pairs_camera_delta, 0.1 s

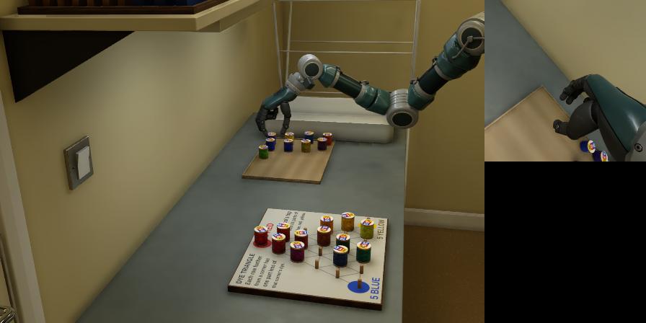R 99 -96 1791, -1 93 36, -100 1 -6, 39, tips 15 20 124, 24 74 125, 6 74 125, -10 40 66, -22 39 60. Base. Camera 708, -4 -93 -37

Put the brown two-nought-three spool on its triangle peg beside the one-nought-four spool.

position x=-14 y=+2 z=+57 rotation rx=+0.4 ry=+4.4 rz=+1.8 grip=-1 thumb thumb_x=+0 thumb_y=+0 thumb_z=+0 index index_x=+0 index_y=+0 index_z=+0 middle middle_x=+0 middle_y=+0 middle_z=+0 ring ring_x=+0 ring_y=+0 ring_z=+0 little little_x=+1 little_y=+0 little_z=+0 | base forward=+0 left=+0 turn_left=+0.0
